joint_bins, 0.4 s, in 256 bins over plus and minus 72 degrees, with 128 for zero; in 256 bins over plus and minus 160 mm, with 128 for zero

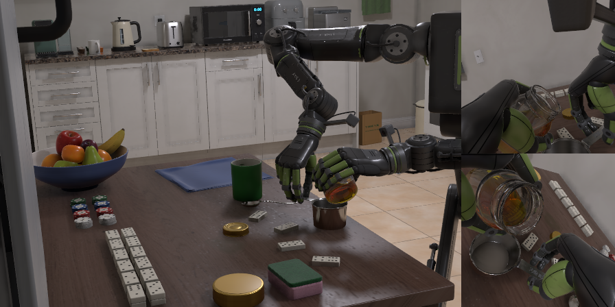R joints 7 92 -37 133 30 -55 81, 358 -373 56, -1 0 -100, 96 -26 -1, 17, tips 15 30 124, 24 61 125, 7 62 125, -10 41 64, -21 40 59. L joints 53 -3 -91 86 155 39 -75, 418 -298 107, 25 -70 -67, -69 36 -63, 34, tips 16 -13 123, 25 -66 124, 10 -59 127, -12 -67 121, -27 -74 109. Torso joints 367. Camera 1690 157 507, -86 -46 -24, -46 89 -4

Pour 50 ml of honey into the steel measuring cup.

128 128 128 128 128 128 128 38 128 128 128 128 128 128 128 128 128 128 128 128 128 128 128 128 128 128 128 128 128 128 51 128 128 128 128 128 128 128 128 128 128 128 128 128 128 128 128
